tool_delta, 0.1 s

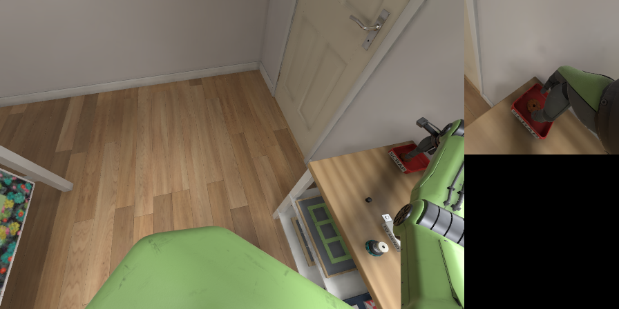R 639 562 346, -3 100 5, 85 0 52, 30, tips 15 16 125, 15 78 126, 6 44 74, -10 40 65. Base. Camera 609, 0 86 51, 100 0 0

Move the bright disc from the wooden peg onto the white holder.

R504495486500503504501t500500500i500500500m500500500r500500501 B500500500
